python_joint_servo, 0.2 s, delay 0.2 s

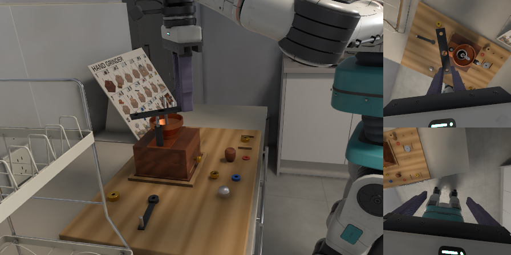R joints 127 13 -84 99 -51 97 -89, 305 7 347, 0 0 -100, 0 -100 0, 128. L joints 100 89 -81 103 95 -108 -110, 356 497 212, 0 0 -100, 82 -57 0, 25. Torso joints 393. Base. Camera -36 998 415, 56 -74 -38, -81 -58 -5
right.servo_j([2.223, 0.220, -1.462, 1.722, -0.898, 1.698, -1.559])
right.gripper.move(0.128)
left.servo_j([1.742, 1.545, -1.413, 1.790, 1.650, -1.893, -1.922])
left.gripper.move(0.025)
torso.move(0.393)
base.move(0.000, 0.000, 0.000)

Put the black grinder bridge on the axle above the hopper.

right.servo_j([2.222, 0.221, -1.462, 1.723, -0.899, 1.696, -1.559])
left.servo_j([1.827, 1.428, -1.465, 1.722, 1.666, -1.919, -1.570])
left.gripper.move(0.001)
